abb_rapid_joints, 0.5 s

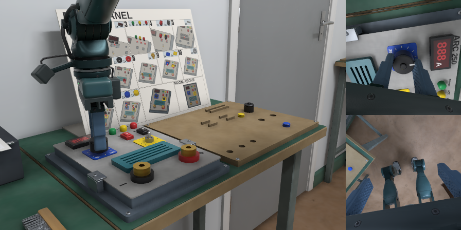R joints 113 26 -91 99 -68 95 -105, 412 -63 270, 0 0 -100, 0 -100 0, 110. L joints 45 108 -75 90 104 -62 -97, 243 638 45, 0 0 -100, 98 21 0, 32. Torso joints 366. Base. Camera -338 581 269, 94 -14 -30, -15 -99 -1
T_ROB_R: MoveAbsJ [113.3,25.6,-91.1,99.4,-67.8,95.3,-105.4], vmax, fine, tool0;
T_ROB_R: g_MoveTo 110.0;
T_ROB_L: MoveAbsJ [44.6,108.4,-74.7,90.4,104.4,-62.2,-97.3], vmax, fine, tool0;
T_ROB_L: g_MoveTo 32.3;
Set_torso [366.1];
Set_base [0.0,0.0,0.0];

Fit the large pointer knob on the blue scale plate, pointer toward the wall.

T_ROB_R: MoveAbsJ [113.2,24.9,-91.2,98.7,-67.8,95.5,-105.4], vmax, fine, tool0;
T_ROB_L: MoveAbsJ [44.0,106.3,-76.6,88.5,104.5,-59.9,-98.0], vmax, fine, tool0;
T_ROB_L: g_MoveTo 0.0;
Set_base [-0.1,-0.1,0.0];
